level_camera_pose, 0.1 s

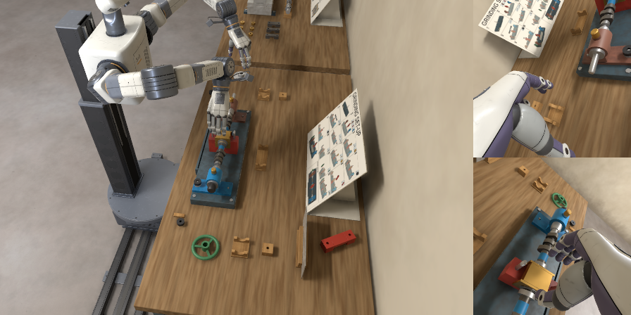R -48 979 1061, 1 100 0, -13 0 -99, 56, tips 15 11 124, 21 83 126, 4 83 125, -12 83 122, -27 85 109. L 6 953 1468, 0 100 0, -60 0 80, 96, tips 15 12 123, 24 -105 125, 6 -106 125, -10 -40 66, -21 -39 59. Base. Camera 1145, 0 74 68, 100 0 0
R488745515501600500487500401056t500500500i500500500m500500500r500500500l500500500 L502738617500600500440500580096t500500500i500500500m500500500r500500500l500500500 B500500500

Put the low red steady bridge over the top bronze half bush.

Ri500501500 L501738617i500499499m501500500r500500499 B500495494
